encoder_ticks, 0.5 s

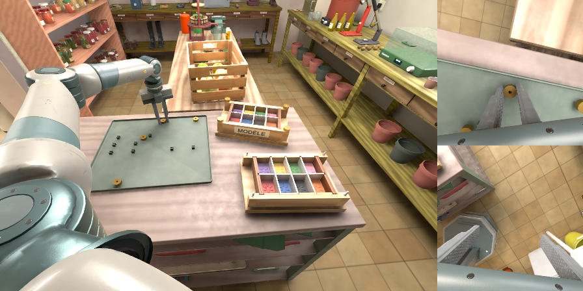R joints 102 73 -90 130 -80 97 -123, 432 -378 1031, 0 0 -100, 0 -100 0, 128. L joints 82 69 -93 64 -88 78 56, 584 685 858, 0 0 -100, 87 -50 0, 26. Torso joints 698. Base. Head 34 45. Camera 122 47 1426, 58 40 -71, 56 -83 0
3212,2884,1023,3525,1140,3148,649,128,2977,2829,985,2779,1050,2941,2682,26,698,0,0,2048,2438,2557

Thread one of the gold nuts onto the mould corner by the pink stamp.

3212,2885,1024,3526,1140,3148,649,128,3030,2842,1001,2801,1037,3009,2698,16,698,0,0,2048,2438,2557
